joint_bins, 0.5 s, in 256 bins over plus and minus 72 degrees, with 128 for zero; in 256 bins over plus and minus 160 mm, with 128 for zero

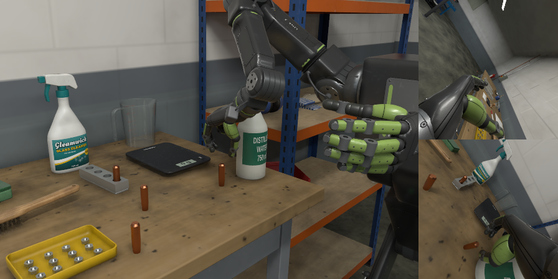R joints -26 136 19 137 -88 94 -42, 292 -380 102, -23 -17 -96, 19 -97 12, 36, tips 15 21 124, 24 72 125, 6 73 125, -10 40 66, -21 39 60. L joints 43 19 -43 136 -10 -73 140, 476 4 288, 56 -82 15, -83 -55 5, 96, tips 15 12 123, 21 -106 124, 4 -106 125, -13 -107 122, -28 -104 102. Torso joints 397. Camera 941 250 414, -66 -69 -30, -72 69 0

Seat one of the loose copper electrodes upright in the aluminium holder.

127 128 128 128 128 128 128 96 128 128 128 128 128 128 128 128 128 128 128 128 128 128 128 128 128 128 128 128 128 128 255 128 128 128 128 128 128 128 128 128 128 128 128 128 128 128 128
